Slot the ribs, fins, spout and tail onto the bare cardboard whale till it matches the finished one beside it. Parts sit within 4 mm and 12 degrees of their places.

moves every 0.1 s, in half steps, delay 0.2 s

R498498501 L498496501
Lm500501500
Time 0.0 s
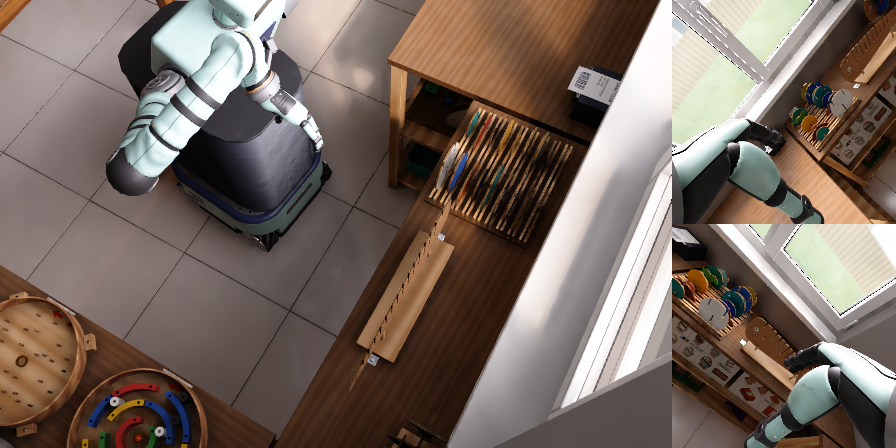C565 R463758418500600500581500441080t513490603i518589604m503590605e388744393 L514743509500600500419500559081t513510603i518411604m503410605e512745579

Li498500500m500516499
Li497500500m500537488
Li496500500m501547468
Li497500500m502536463
Lm501516473
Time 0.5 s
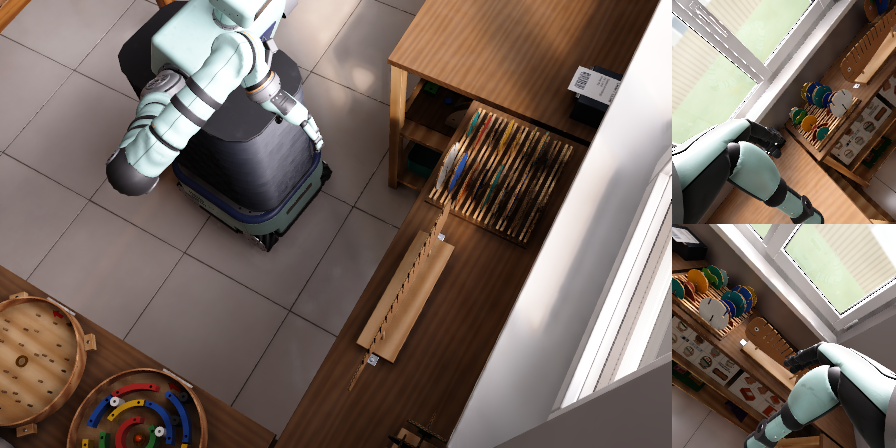C565 R463758418500600500581500441080t513490603i518589604m503590605e388744393 L514743509500600500419500559069t513510603i515411604m504447593e512745579

Li499500500m501504488
Lm500502494
Lm500500496
R497492502 L495492503m500500497
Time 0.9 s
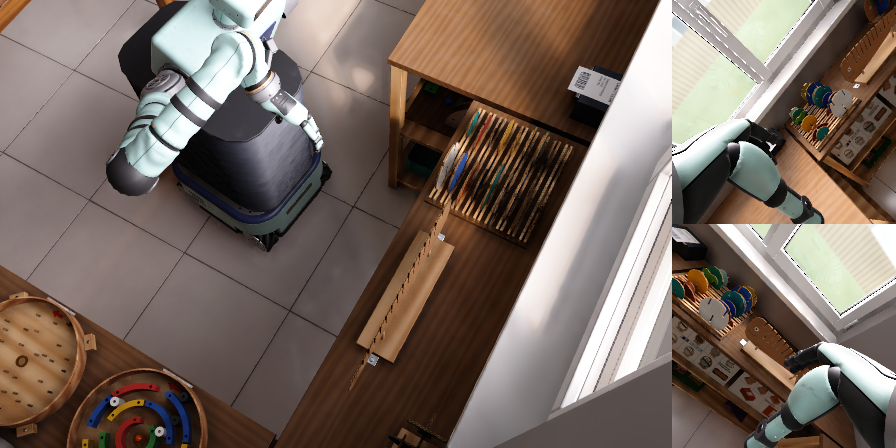C565 R463758418500600500581500441080t513490603i518589604m503590605e388744393 L514743509500600500419500559061t513511603i513411604m505463566e512745579

R495482503499500498500e496486505 L493482504499500498500e492484507
R493470504e491470508 L493470504e486468512
R491458505e487456510 L491460505e485454513
R493452504e488448511 L491454505e485448513
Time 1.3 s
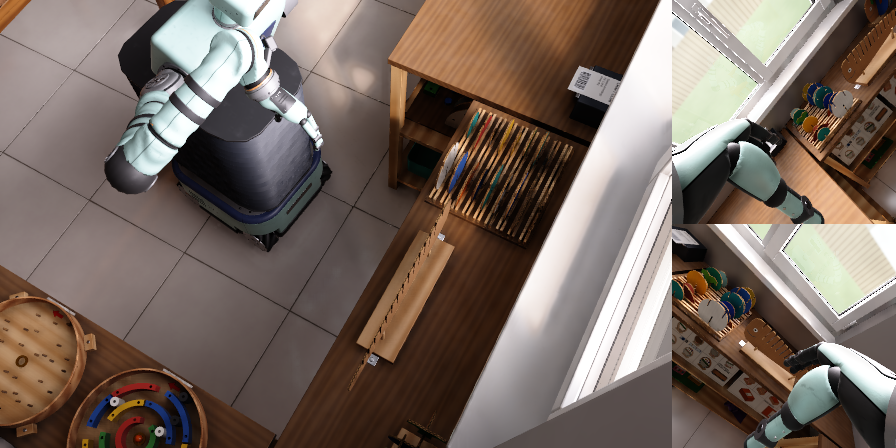C565 R462754419501600500581499441080t513490603i518589604m503590605e387741394 L514740509501600500419501559061t513511603i513411604m505463563e510741580

R497448502499500498500e489444513 L495446503e484444512
R500446500e490444515 L498444501499500498500e483442507
R500448500e492446514 L500448500e485446506
R500454500e493450511 L500454500e488450507
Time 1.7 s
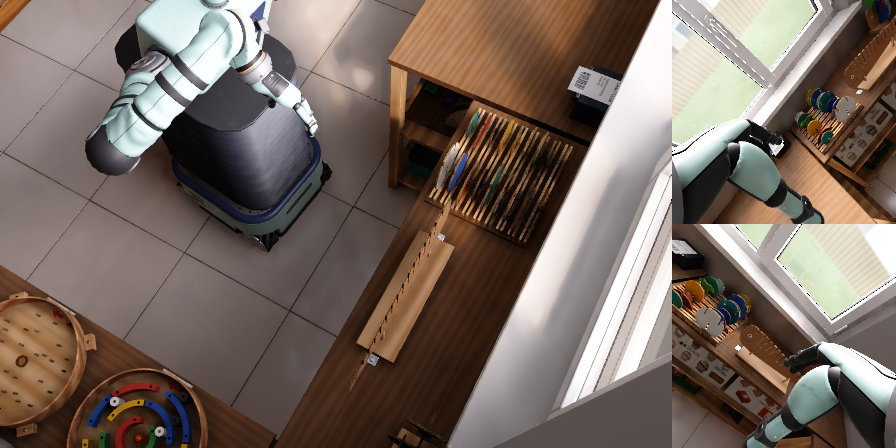C565 R461743419501600499581498441080t513490603i518589604m503590605e383728397 L513728510501600500419501559061t513511603i513411604m505463563e506728583

R498458501e493452511 L498458501e488452507
R498460501e492454509 L497460502e488454507
R498460501e494454510 L498460501e490454506
R498456501e494452510 L499456498e489452504
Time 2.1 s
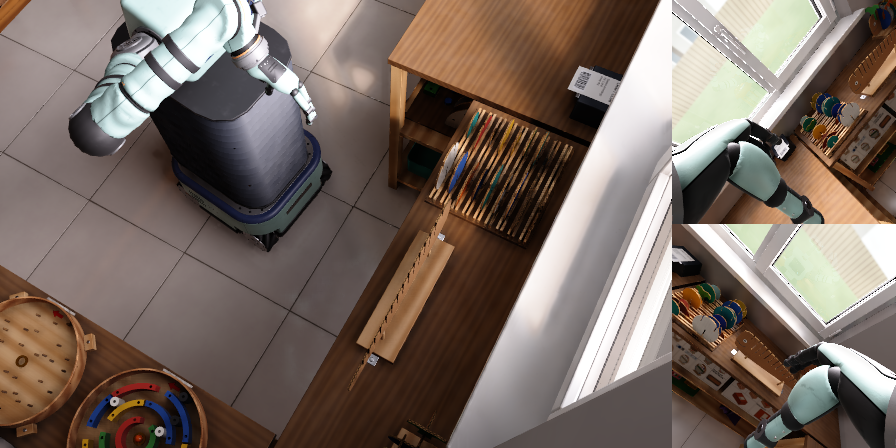C565 R461733419501600499581499441080t513490603i518589604m503590605e381717400 L513719510501600499419501559061t513511603i513411604m505463563e503717585

R498456501e494452510 L497456499e490452503
R497456499e494452510 L498456501e489452504
R499456498500500500500e495452512 L498456501e489452504
R500462500e496456509 L498460501e492456502
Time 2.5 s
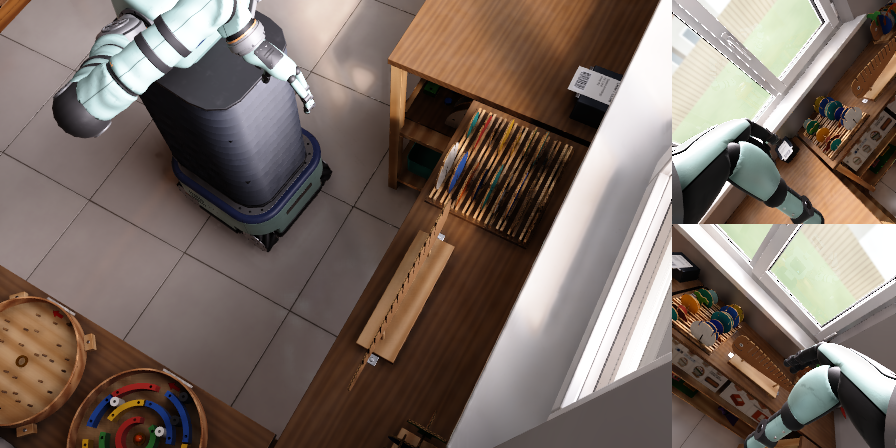C565 R461724419501600499581499441080t513490603i518589604m503590605e379706402 L513710510501600499419501559061t513511603i513411604m505463563e500706587

R500460500e496456509 L500458500500500500500e492454502
R500456500e497454511 L499456498e491452501
R500458500500500500500e497456511 L500458500e491454501
R498460501e499458510 L500460500500500500500e493458500
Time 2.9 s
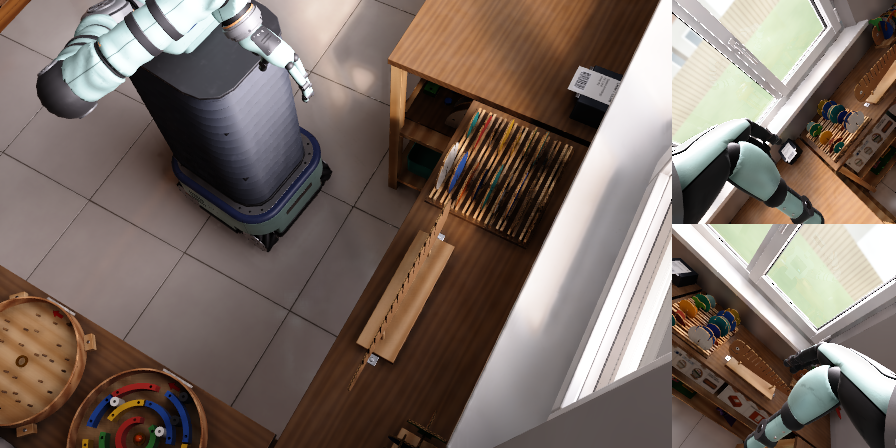C565 R462715419501600499581499441080t513490603i518589604m503590605e377695405 L513701510501600500419501559061t513511603i513411604m505463563e497695588

R499462498500500500500e498458508 L500462500e495458499
R499462498e498456508 L499462498500500500500e493456500
R500466500e498458508 L499464498e494458501
R500474500500500500500e499464505 L500472500e497466502
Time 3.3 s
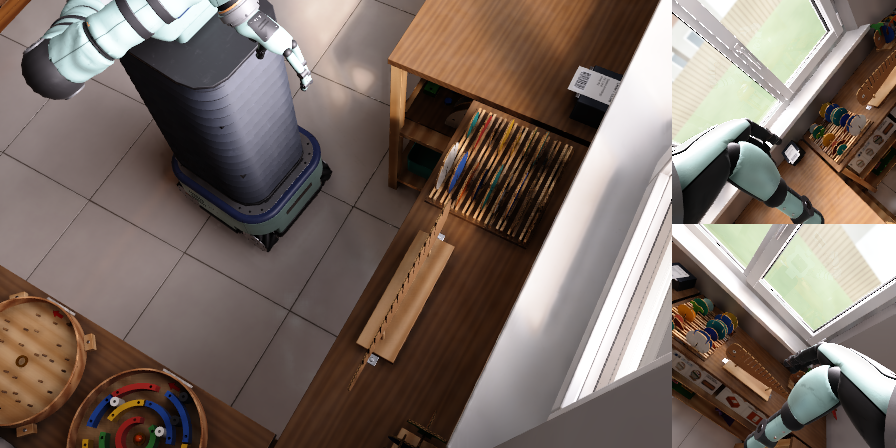C565 R462707419500600500581499441080t513490603i518589604m503590605e376686407 L514693509501600500419501559061t513511603i513411604m505463563e495686588

R500484500e500478504 L500484500500500500500e498478501
L500494500501500502500
R499498498
R499494498500500500500
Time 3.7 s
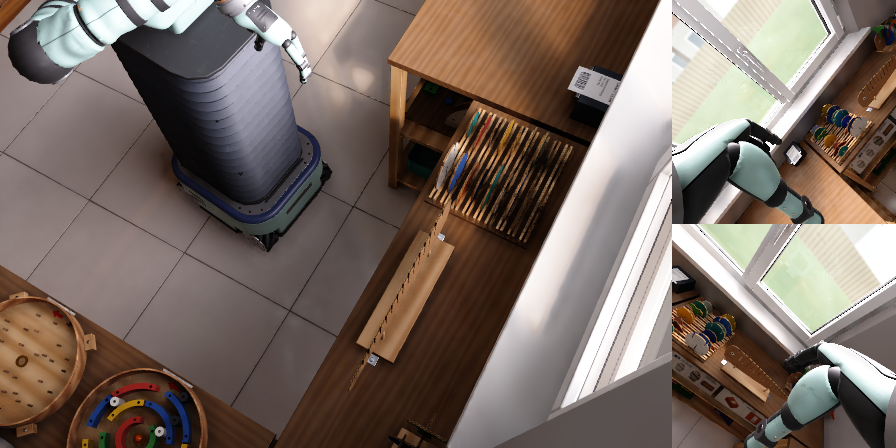C565 R462704419500600500581500441080t513490603i518589604m503590605e376680408 L514689509500600500419500559061t513511603i513411604m505463563e495681589

hold
hold
hold
L497496502 B504497500
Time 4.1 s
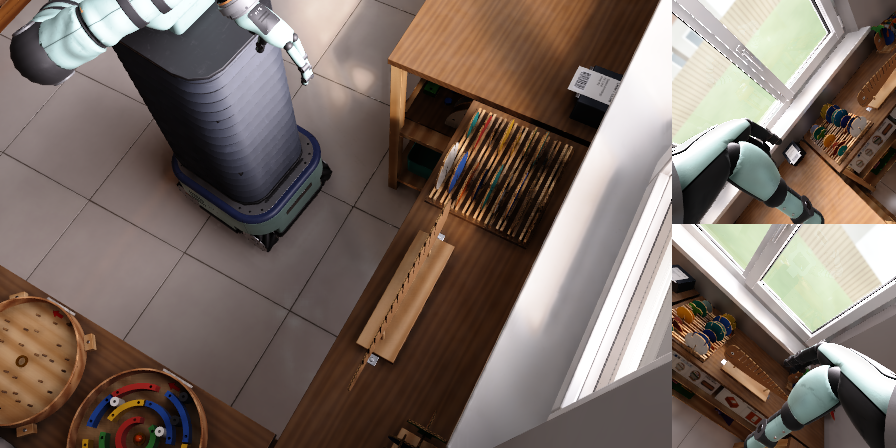C565 R463704418500600500581500441080t513490603i518589604m503590605e376680408 L514689509500600500419500559061t513511603i513411604m505463563e495681589

B511491500
B518485501
B524479501
B530474501
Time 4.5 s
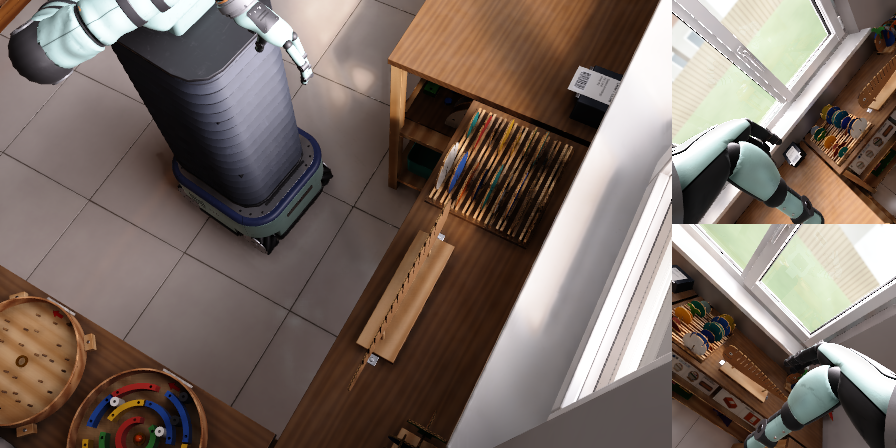C565 R464703415500600499581500441080t513490603i518589604m503590605e377681402 L515689506500600500419500559061t513511603i513411604m505463563e496681583

B536470502
B541466502
B545462502
B549459502
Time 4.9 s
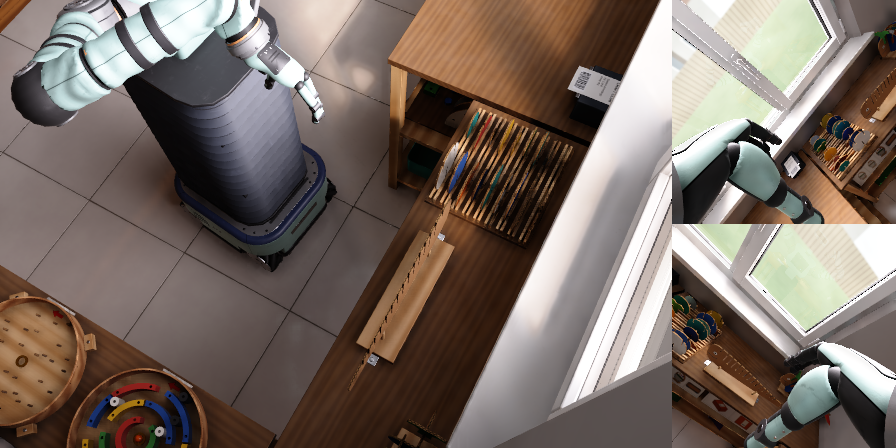C565 R469704394500600500581500441080t513490603i518589604m503590605e383681383 L520689485500600500419500559061t513511603i513411604m505463563e501681564

B551458502
B552457502
B552456502
B552456502
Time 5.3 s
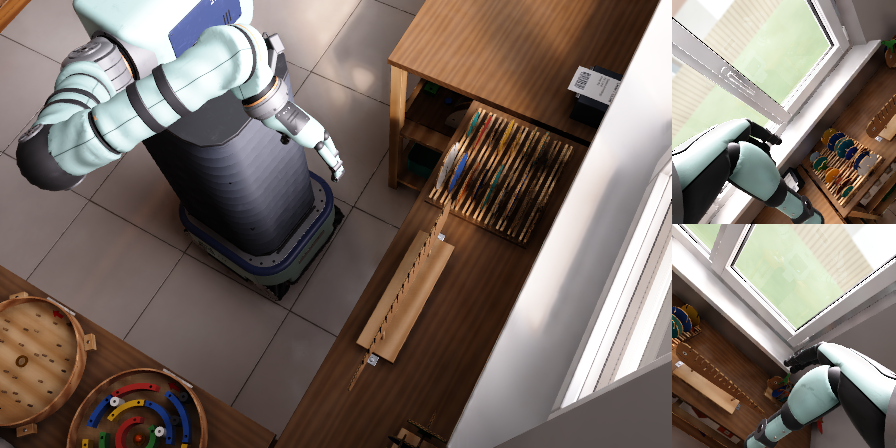C565 R478704366500600500581500442080t513490603i518589604m503590605e391680355 L528689458500600500419499558061t513511603i513411604m505463563e507681537

B551458502
B548460502
B544462502
B540466502
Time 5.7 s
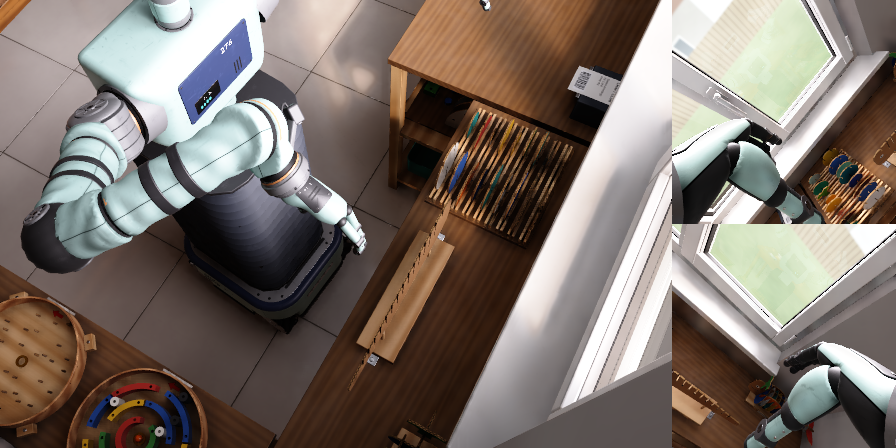C565 R485704338500600500582500442080t513490603i518589604m503590605e398680327 L535689430500600500418500558061t513511603i513411604m505463563e514681510

B536471502
B530475501
B523480501
B517486501
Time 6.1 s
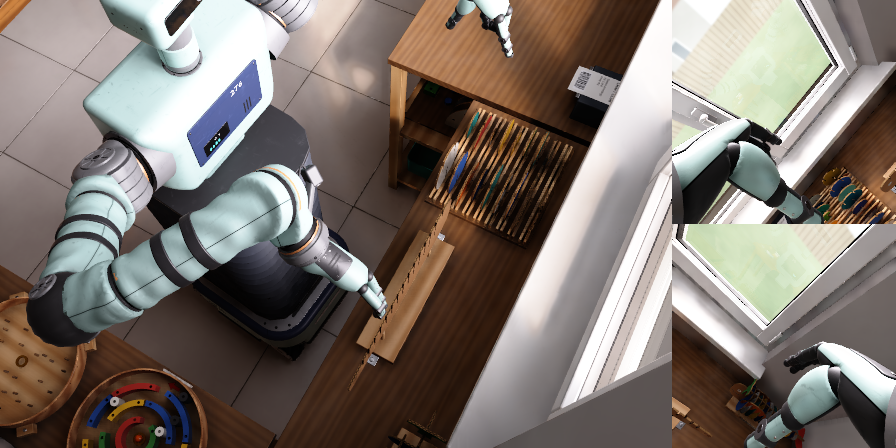C565 R491704318500600500582500443080t513490603i518589604m503590605e404680306 L540689410500600501418499557061t513511603i513411604m505463563e519681490

B510492500
hold
hold
hold
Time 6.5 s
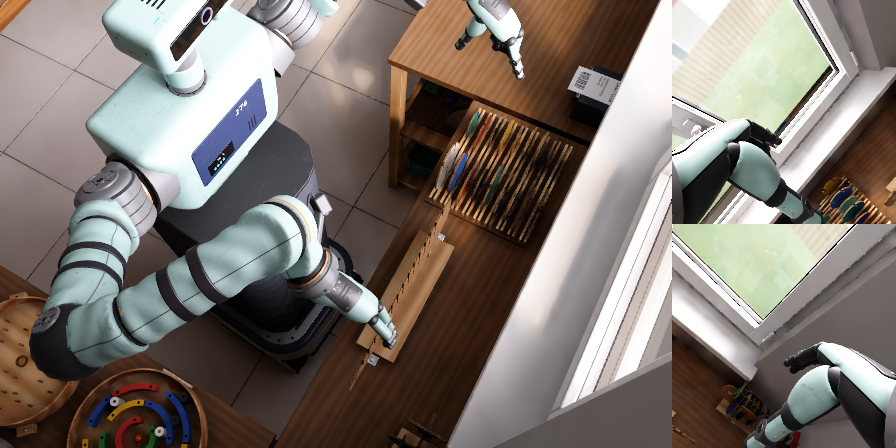C565 R493704312500600500582500443080t513490603i518589604m503590605e406680300 L542689404500600501418499557061t513511603i513411604m505463563e520681484

hold
hold
hold
hold
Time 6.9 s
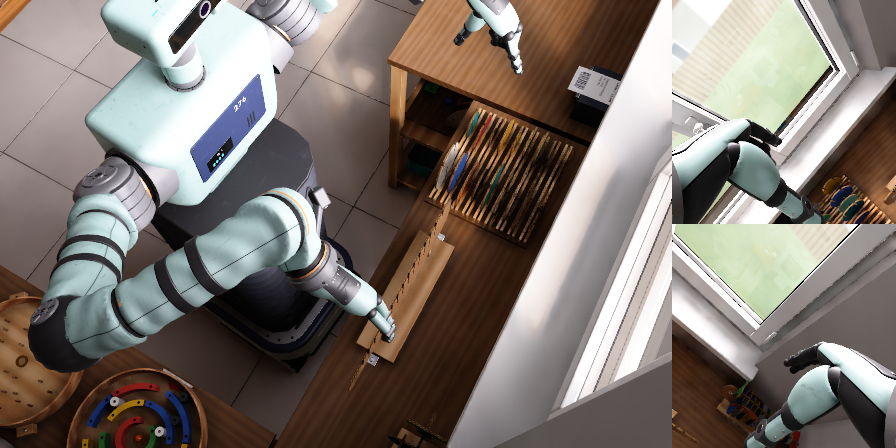C565 R493704313500600500582500443080t513490603i518589604m503590605e406680300 L542689405500600500418500557061t513511603i513411604m505463563e521681484

hold
hold
R480496493 L503518505t500496501i500504501
R459498477 L514544504t500491501i500509501
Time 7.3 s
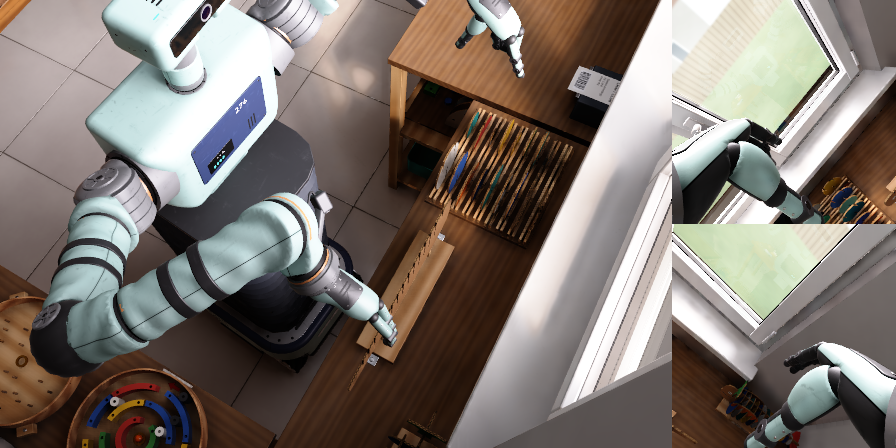C565 R493704313500600500582500443080t513490603i518589604m503590605e406680300 L542689405500600500418500557061t513511603i513411604m505463563e521681484

R440498463 L523566503503498498500t500489501i500511501
R425498453 L527582503507498496500t500487500i500513500
R415498449 L530592504509498495500t500488500i500513500
R411496450 L531596505508496493500t500488500i500513500
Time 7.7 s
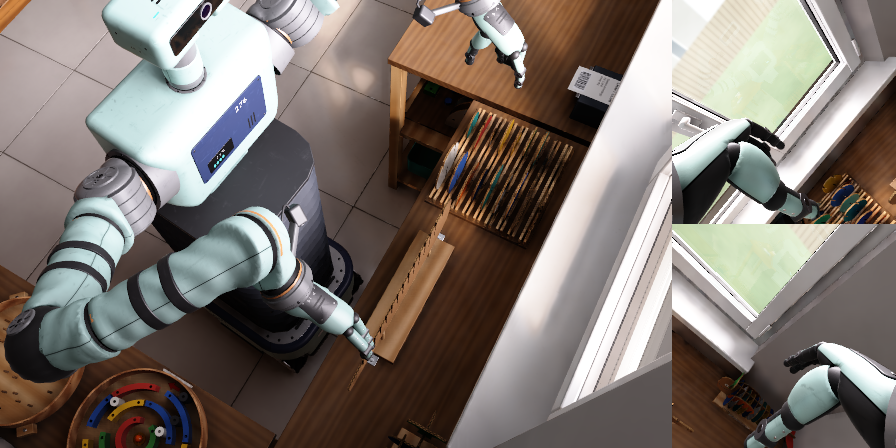C565 R481704305500600500582500443080t513490603i518589604m503590605e393683298 L547704406501600503417499556043t513499605i513423605m505463563e523687487

R414496450 L532600507509496492500t500487500i500512500
R420496454 L532600507510496494500t500489500i500512500
R437498463 L534600506509496495500t500491500i500512500
R455498473 L535600505508496493500t500491500i500505500
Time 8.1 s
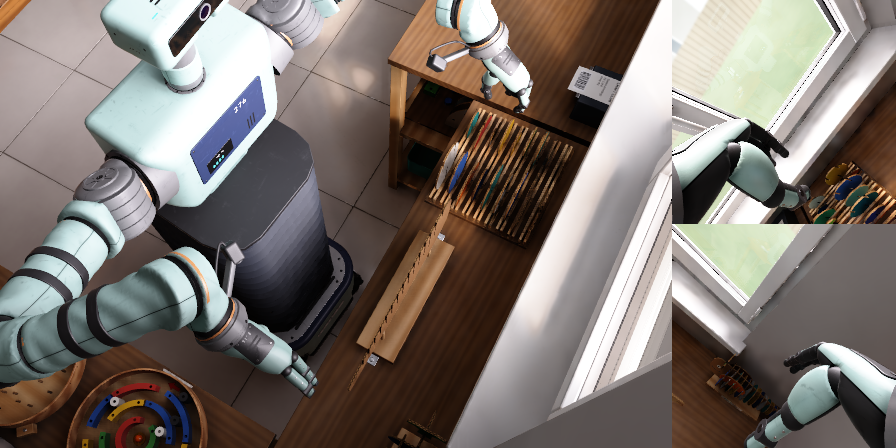C565 R463704294501600500582499443080t513490603i518589604m503590605e375689298 L554726407506599510416499554021t513484605i513439605m505463563e526694489

R476498486 L534600506508498493500t500491500i500505500
R492496498 L534600506508498493500t500497499i500506499
L534600506508496493500t501486495i502518494m500500498
L534600506509496492500t500498500i500501500m500500499
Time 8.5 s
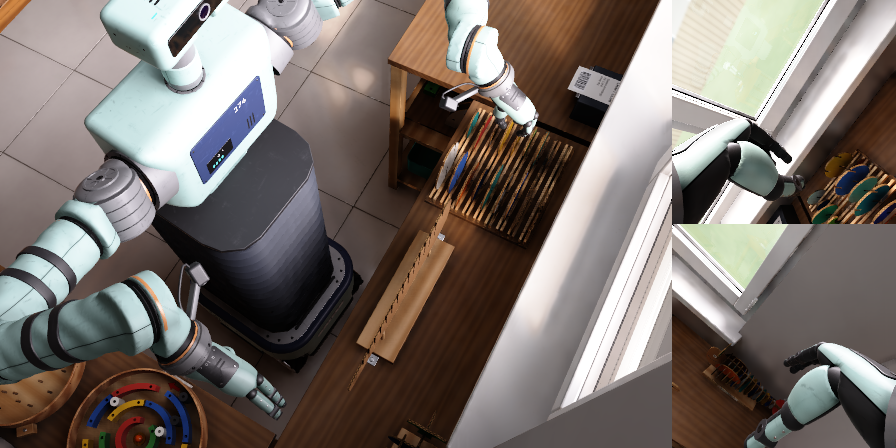C565 R457704290500600500582500443080t513490603i518589604m503590605e370690299 L562749408509598517415499552007t513475605i513447605m505463563e529703488

L534598506509496492500t500490497i501507497m500500499
L531598505508496493500t499506502i498492503m500500501
L531596505506498494500t499504502i499494502e514544476
L528590505507498496500e512540472
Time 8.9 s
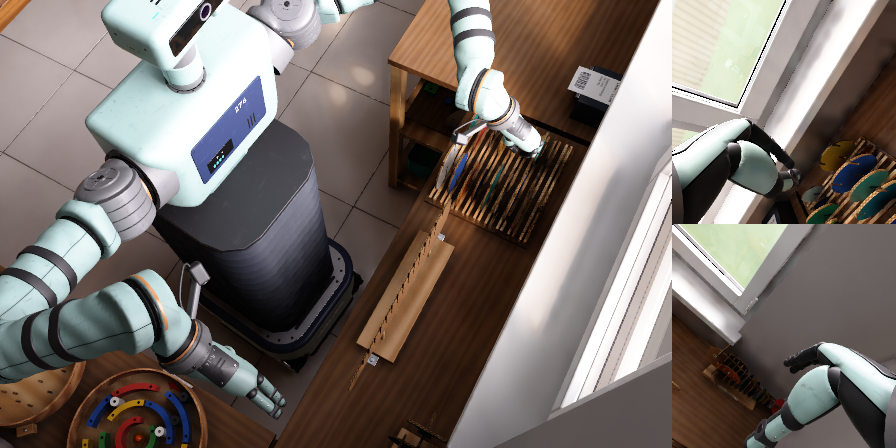C565 R457704290500600500582500443080t513490603i518589604m503590605e370690299 L570771409513596524413500549000t513468602i514455603m505463562e533713483

L521572504
L514550504
L505526504
hold
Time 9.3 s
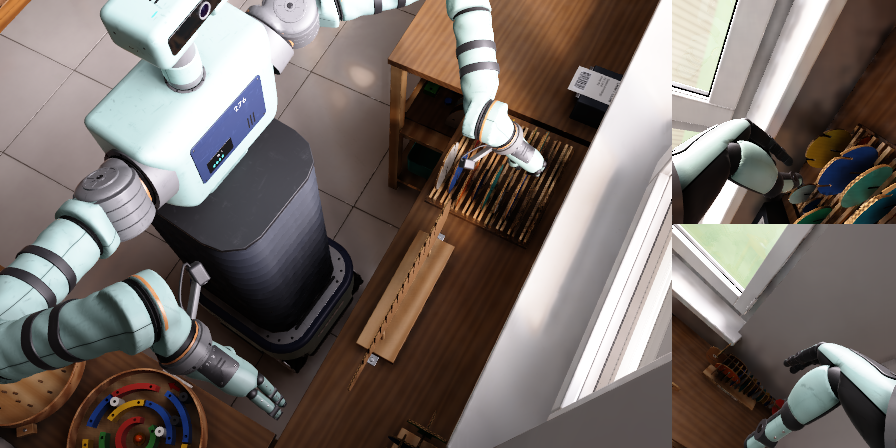C565 R457704290500600500582500443080t513490603i518589604m503590605e369690299 L575788410514595528413499548005t512474605i513449605m505463562e535721479

L498498501499500498500
hold
hold
hold
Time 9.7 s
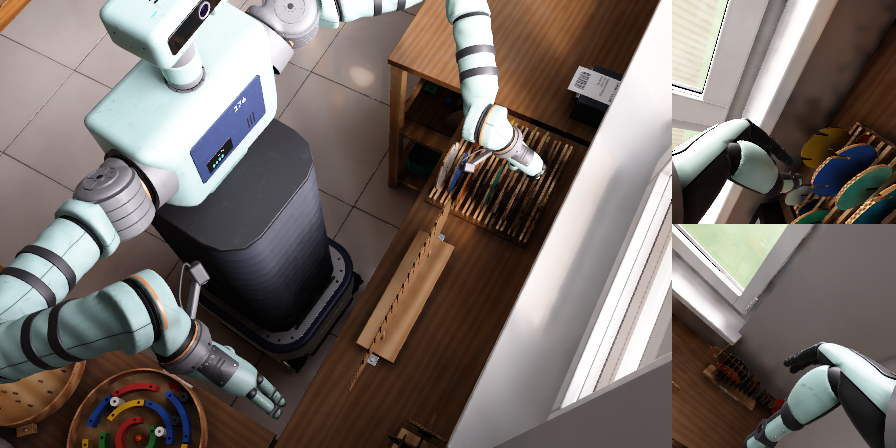C565 R457704290500600500582500443080t513490603i518589604m503590605e369690299 L575790410515595527413500549005t512474605i513449605m505463562e535721479

hold
R497496502 L499494503
R497494502 L499492503
R498494504
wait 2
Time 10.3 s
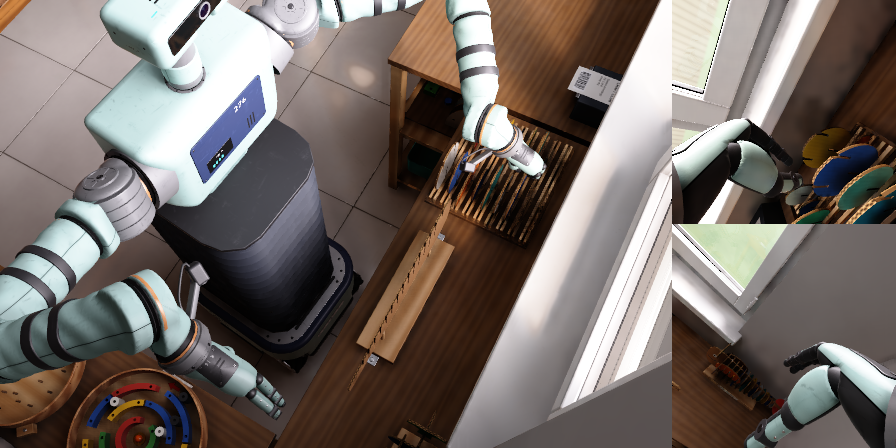C565 R457703290500600500582500443080t513490603i518589604m503590605e369690299 L576789410515595527413500549005t512474605i513449605m505463562e535721479

hold
L495516496
L495534491
L498540492
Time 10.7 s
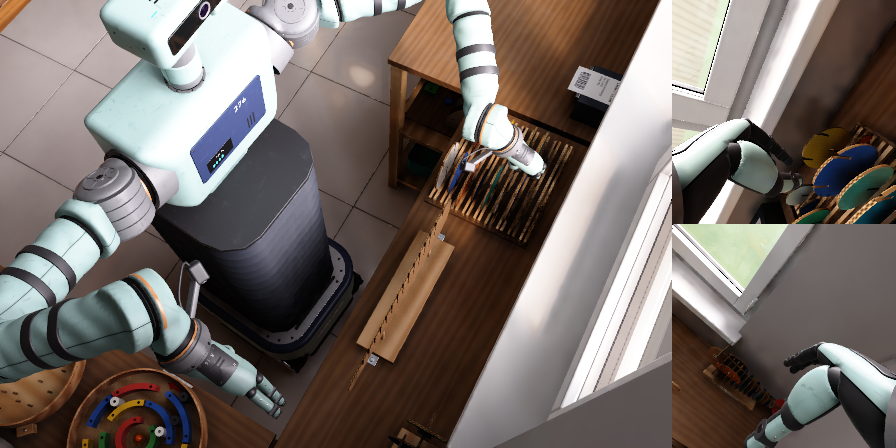C565 R457703290500600500582500443080t513490603i518589604m503590605e370690299 L575791410515595527413500549005t512474605i513449605m505463562e535722479

R498498501 L497538495
L497524499
hold
hold
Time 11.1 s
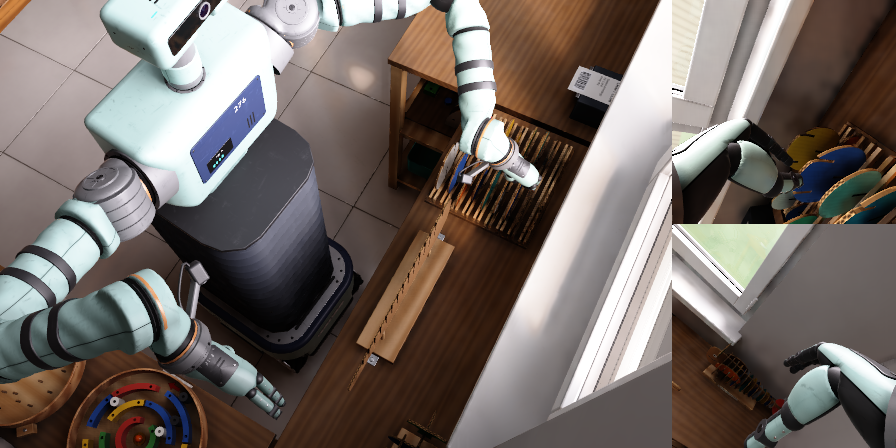C565 R457704290500600500582500443080t513490603i518589604m503590605e369690299 L575799408515595527413500548005t512474605i513449605m505463562e535727476

hold
L497508499t500495499i500503500
L499516498t501493499i501505500
L500516500498502501500i501505500
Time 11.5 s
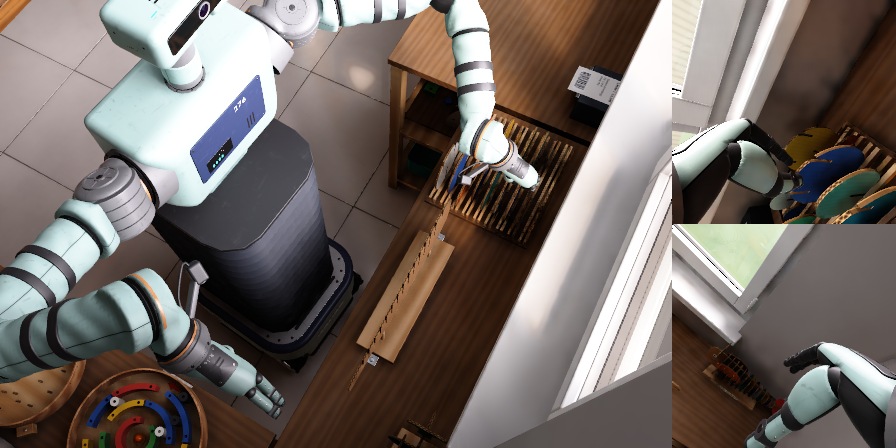C565 R456703290500600500582500443080t513490603i518589604m503590605e369690299 L575800408515595527413500549004t512473605i513449605m505463562e535728476

L501512502t500495500i500505500
L500506504500500500500i500505500
L499498503t500499500i500503499
L498482501t501498499i501504498m500500498
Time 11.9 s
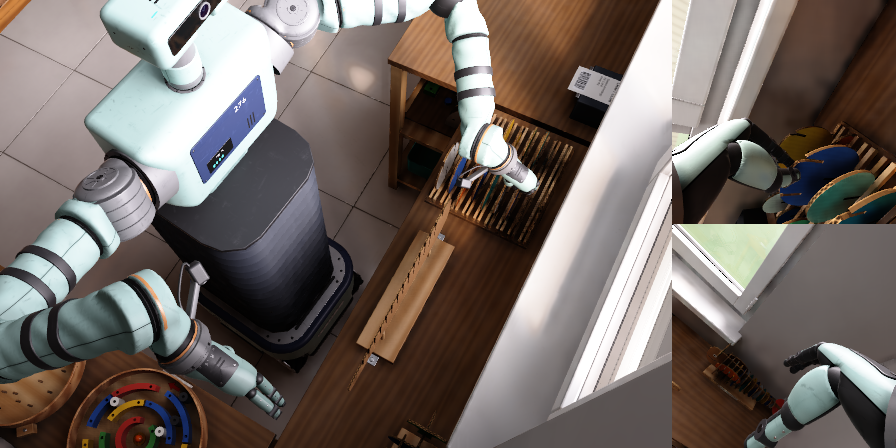C565 R457703290500600500582500443080t513490603i518589604m503590605e369690299 L575803408515595527413500549000t512467605i513453606m505463562e535729476

L498464501t501494498i501506498m500500497
L497442502
L496422500t500495499m500500498
L492406498e499448505
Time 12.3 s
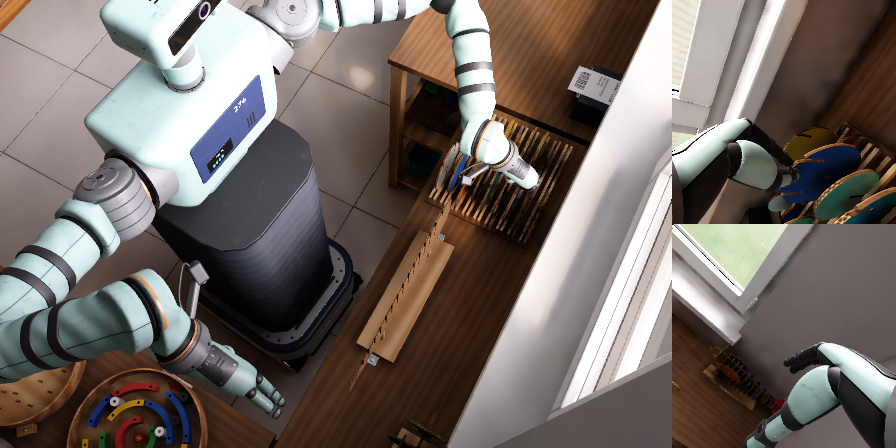C565 R457704290500600500582500443080t513490603i518589604m503590605e369690299 L575796408515595527413500549000t513467604i514454606m505463560e535726477

L486400496500502500500
L474412492500510500500
L465432488500520500500
L462454487500530500500
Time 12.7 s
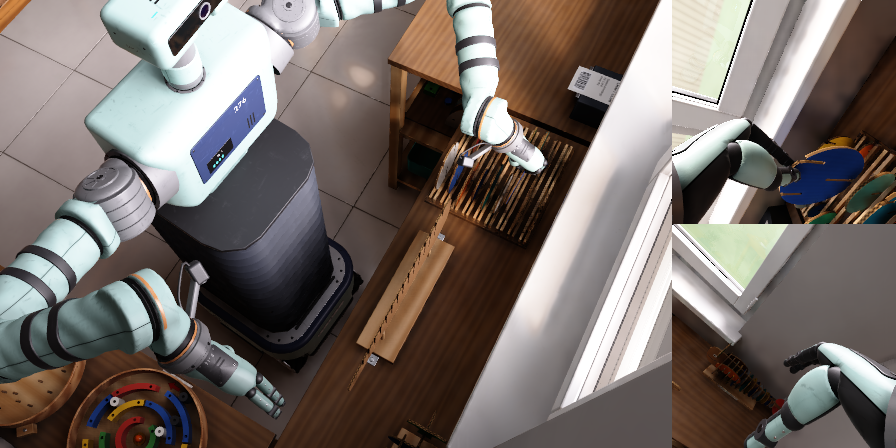C565 R457703290500600500582500443080t513490603i518589604m503590605e369690299 L572776407516595526415500552000t513467605i514455606m505463559e534715480

L462472487499536498500
L461482488497536499500
L461482488497536499500
L461484488497538499500
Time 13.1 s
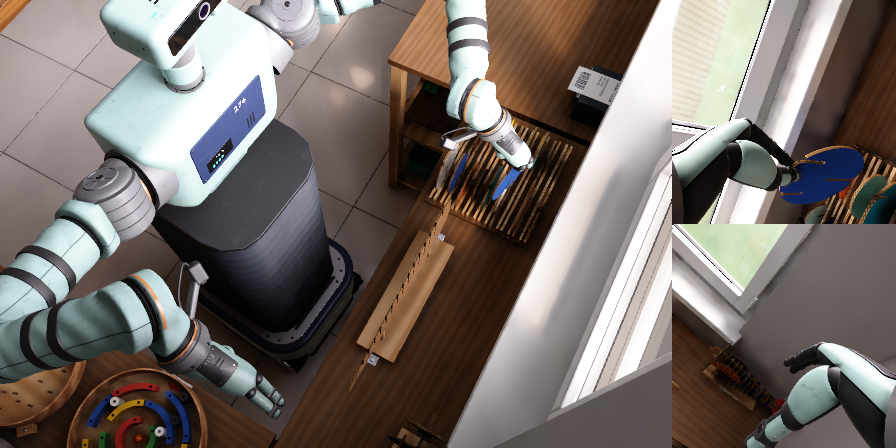C565 R457703290500600500582500443080t513490603i518589604m503590605e370690299 L564769403523595520430502572000t512467605i514455606m505463559e532712485

L461484488497538499500
L462484487497536499500
L462484487500536500500
L462484487500536500500
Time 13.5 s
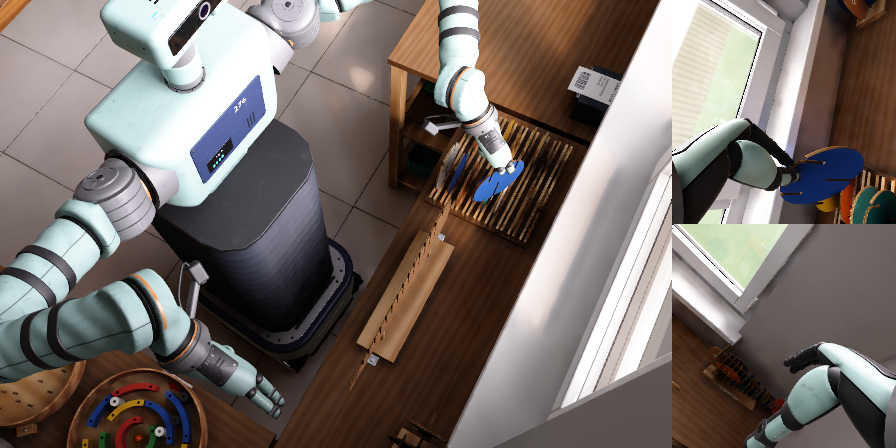C565 R457703290500600500582500443080t513490603i518589604m503590605e370690299 L556766400529595511453504588000t512467605i514455606m505463559e530711489

L461484488497538499500
L461484488497538499500
L461484488497536499500
L463484489497536499500
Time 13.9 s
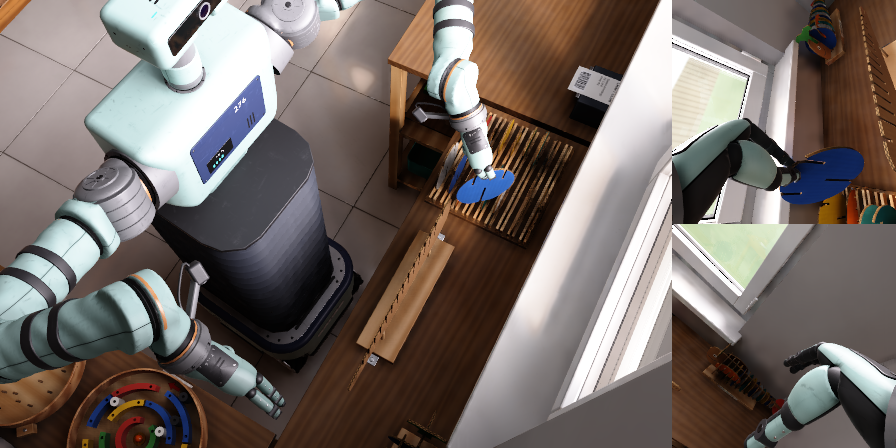C565 R457703290500600500582500443080t513490603i518589604m503590605e370690299 L548763396531595502480505598000t512467605i514455606m505463559e529710491

L463486489498536501500
L462488487498538501500
L462490487499538498500
L462492487499536498500
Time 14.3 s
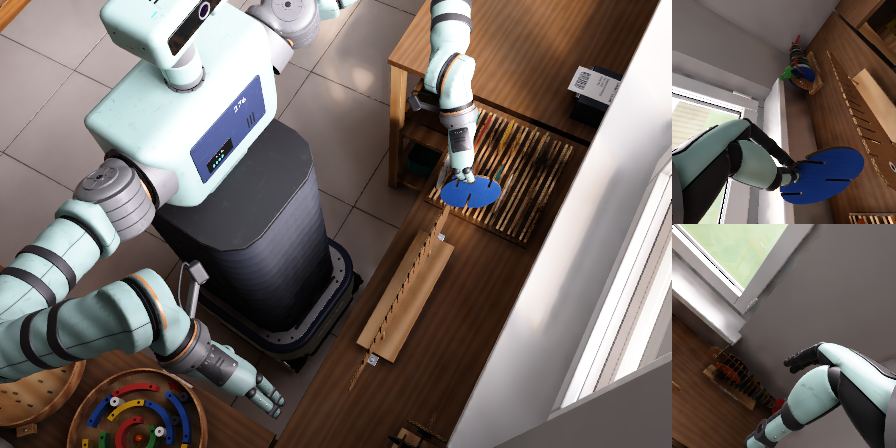C565 R457703290500600500582500443080t513490603i518589604m503590605e370690299 L540760393531595492508506600000t512467605i514455606m505463559e529709492

L462494487497536499500
L463496489497536499500e504500491
L465496488497534499500
L465500488500524500500
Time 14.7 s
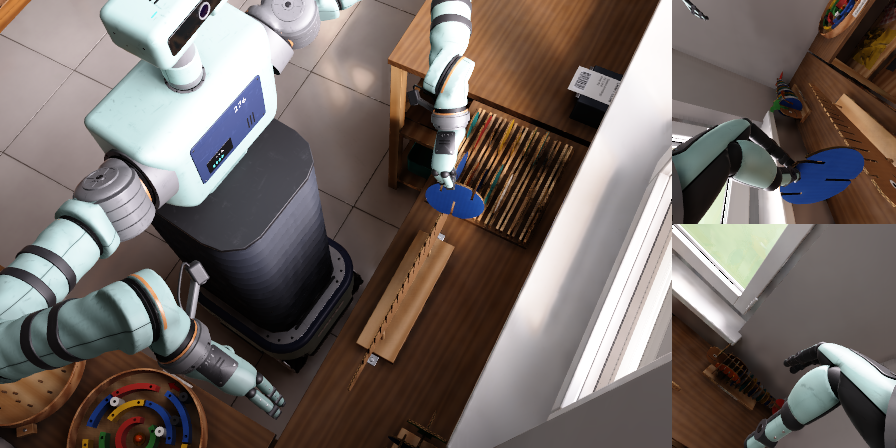C565 R457703290500600500582500443080t513490603i518589604m503590605e370690299 L532760389529594482535507593000t512467605i514455606m505463559e529709491

L465504488500512500500
L477502492
L492498498500502500500
hold
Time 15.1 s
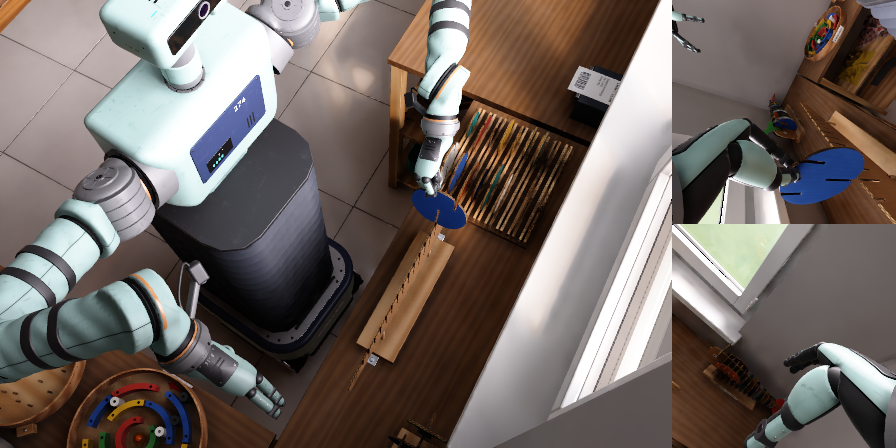C565 R457704290500600500582500443080t513490603i518589604m503590605e370690299 L526760387527594479546507589000t512467605i514455606m505463559e531710488

hold
L500506507499498498500
L502518511
L501530509499498498500
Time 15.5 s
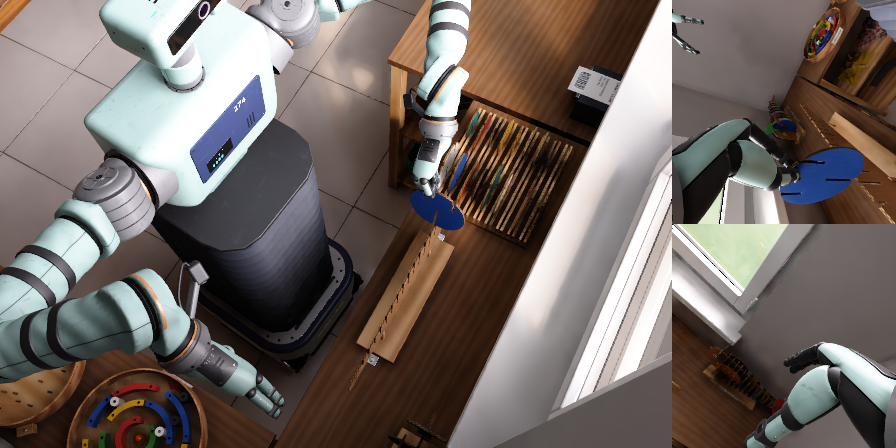C565 R457703290500600500582500443080t513490603i518589604m503590605e369690299 L526761387527594479546507589000t512467605i514455606m505463559e531710488

L500540504
L499546503
L498548501
L498542501
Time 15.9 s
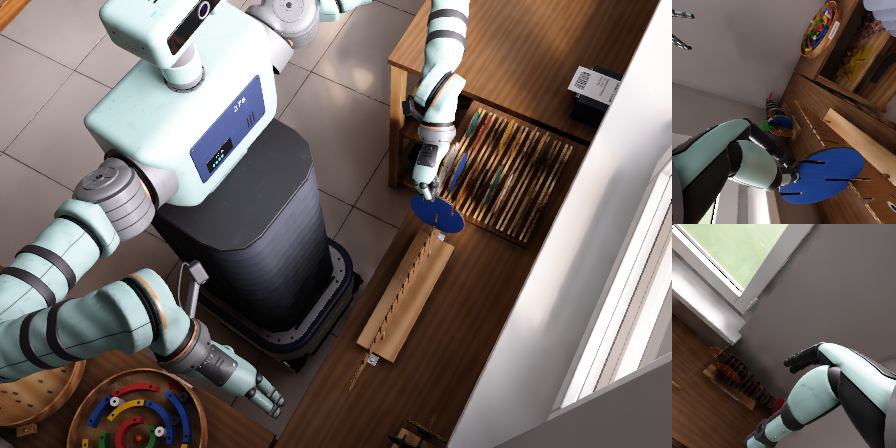C565 R457703290500600500582500443080t513490603i518589604m503590605e369690299 L526770388528594479545507589000t512467605i514455606m505463559e531715488

L498532501
L499516503
hold
hold
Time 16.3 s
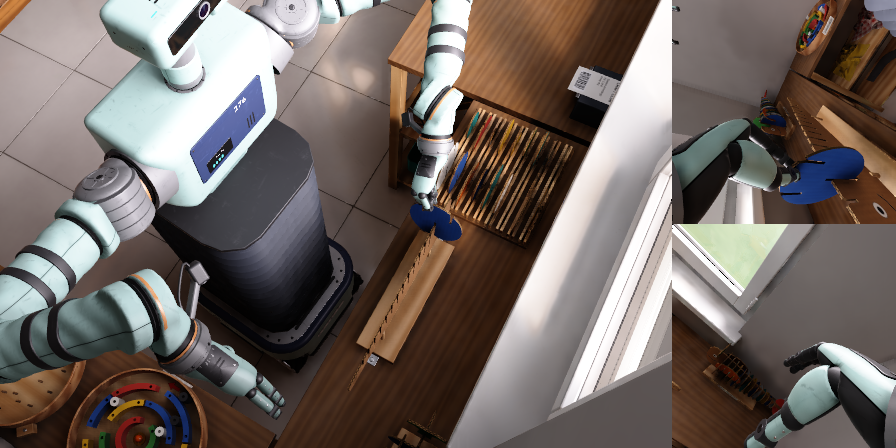C565 R457703290500600500582500443080t513490603i518589604m503590605e369690299 L526777388528594479545507589000t512467605i514455606m505463559e532719487

hold
L497502499503500501500
L496508498
L497516499
L498524501
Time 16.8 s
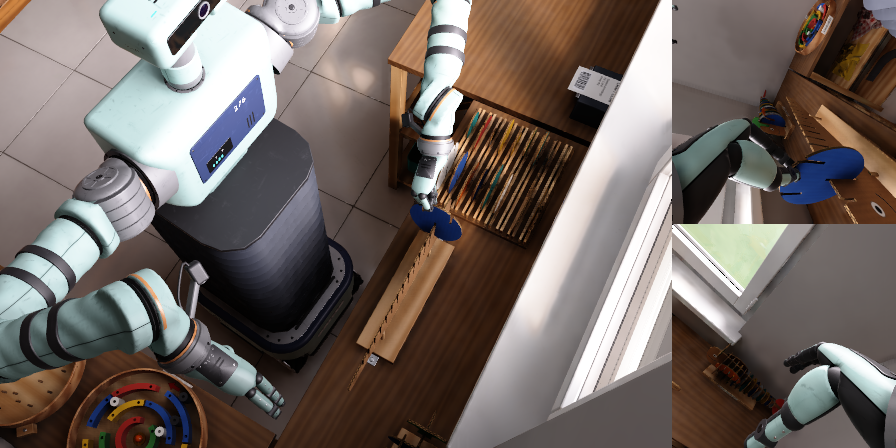C565 R457703290500600500582500443080t513490603i518589604m503590605e369690299 L526778388527594480545506589000t512467605i514455606m505463559e532719486

L499534503502500499500
L498540501503500498500
L497544502503500498500
L498544501502500496500
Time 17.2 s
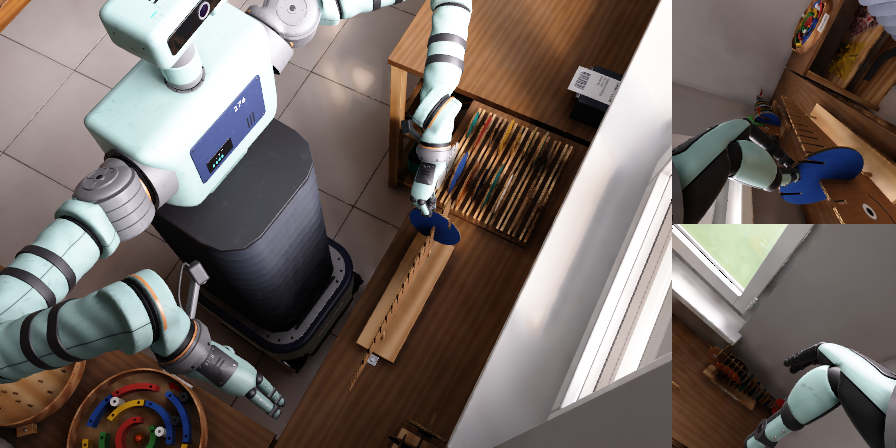C565 R457703290500600500582500443080t513490603i518589604m503590605e369690299 L526785387528594481545505589000t512467605i514455606m505463559e533724485

L498542501
L498534501502500499500
L497518502502500499500
hold
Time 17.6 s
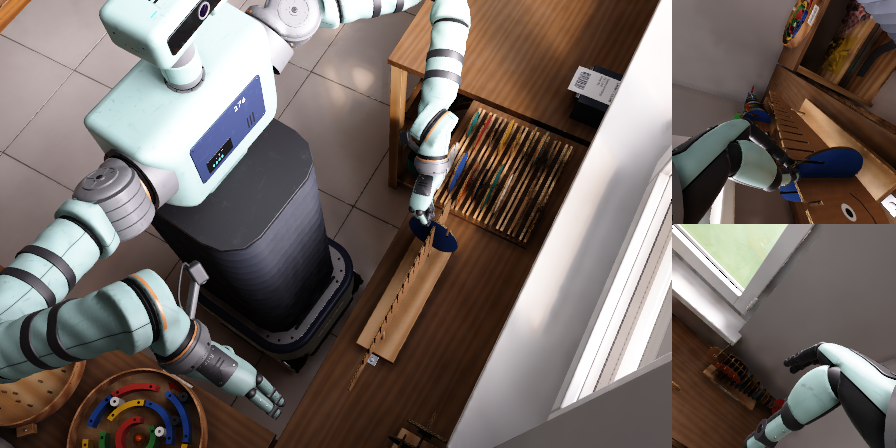C565 R457704290500600500582500443080t513490603i518589604m503590605e369690299 L526795387529594482545503589000t512467605i514455606m505463559e533730483

hold
Lt502495499i501504499m500500499
Lt501496499
L498500501t500499500i500501500m500501500
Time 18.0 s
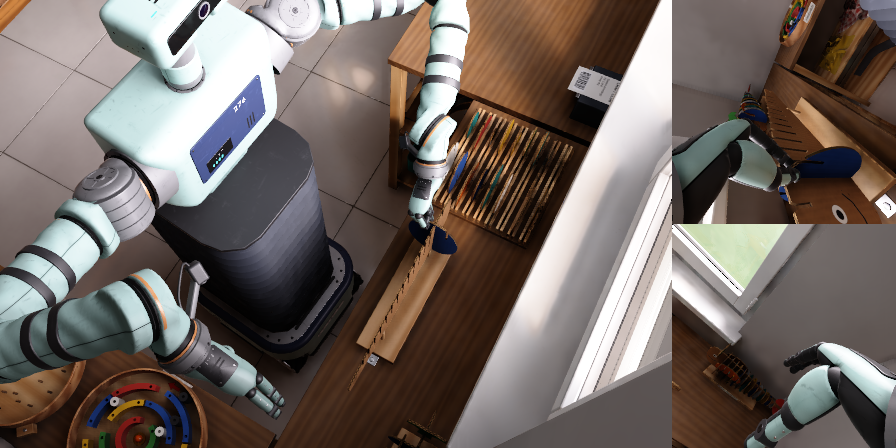C565 R457703290500600500582500443080t513490603i518589604m503590605e369690299 L526796387529594483545502589000t512467605i514454606m505463559e533731483

Lt500501500i499500500m500500501
L498498501t500502500i500499500
L500492500t500502500i500499500
L500480500t500503500i500497500
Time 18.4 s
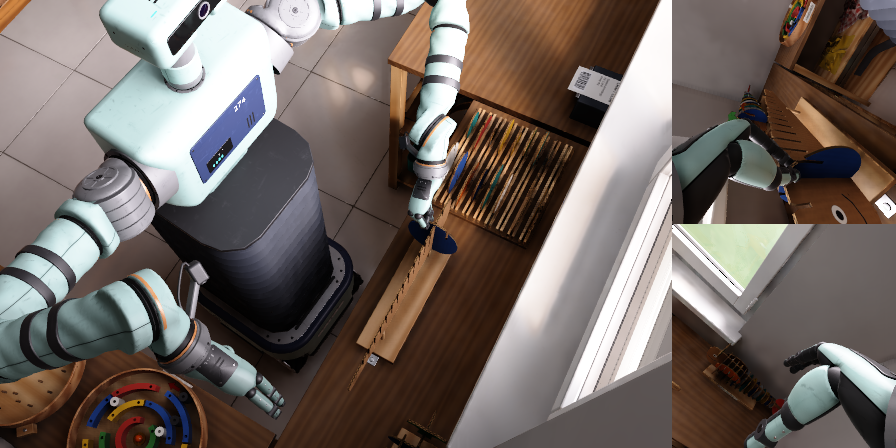C565 R456703290500600500582500443080t513490603i518589604m503590605e369690299 L526797387529594483545502589000t512468605i513453606m505464559e533731483

L499466503t500505500i499491500e503472501
L501452513500498500500t501505499i499488499m500500502
L504448523500494500500t501502499i499495498
L507466528500484500500i500499499m500500502
